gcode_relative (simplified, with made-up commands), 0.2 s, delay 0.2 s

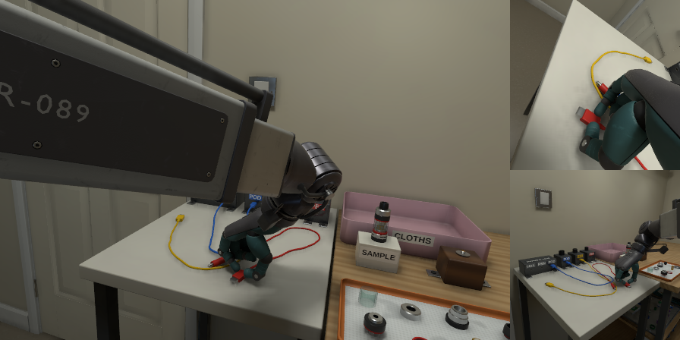R 501 -201 2, -2 -4 -100, 43 90 -4, 0, tips 18 35 104, 19 60 104, 6 34 79, -8 30 71, -18 31 64. Base. Camera 36 -300 302, 96 18 -22, 20 -98 6

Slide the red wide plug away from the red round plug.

G91 G1 X11.0 Y20.9 Z2.2 A-0.5 B0.5 C-4.5 S0.6
M100 (thumb) 0.1 2.5 -1.3
M100 (index) 0.1 -2.4 -1.2
M100 (middle) 0.1 0.0 -0.9
M100 (ring) 0.2 -0.4 -1.2
